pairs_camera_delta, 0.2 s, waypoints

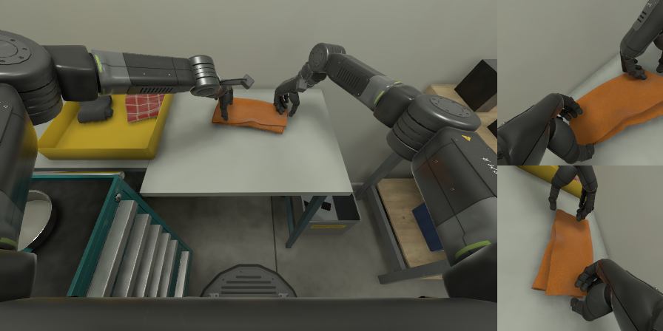R 131 -187 738, 11 62 78, -81 -40 43, 20, tips 15 29 124, 21 64 125, 4 64 125, -12 65 122, -28 67 110. L -70 -187 699, 6 53 85, -10 85 -52, 60, tips 15 -9 124, 21 -84 125, 4 -84 125, -12 -85 122, -28 -87 110. Base. Head 0 55. Camera 533, 0 -56 -83

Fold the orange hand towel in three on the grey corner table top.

R: position x=+0 y=+1 z=+1 rotation rx=-0.1 ry=+0.0 rz=-0.1 grip=+1 thumb thumb_x=+0 thumb_y=+0 thumb_z=+0 index index_x=+0 index_y=+1 index_z=+1 middle middle_x=+0 middle_y=+1 middle_z=+1 ring ring_x=+0 ring_y=+0 ring_z=+0 little little_x=+0 little_y=+0 little_z=+0 | L: position x=-26 y=-6 z=-1 rotation rx=-1.8 ry=+0.5 rz=+6.0 grip=+1 thumb thumb_x=+0 thumb_y=+0 thumb_z=+0 index index_x=+0 index_y=+0 index_z=+0 middle middle_x=+0 middle_y=+0 middle_z=+0 ring ring_x=+0 ring_y=+0 ring_z=+0 little little_x=+0 little_y=+0 little_z=+0 | base forward=+0 left=+0 turn_left=+0.0
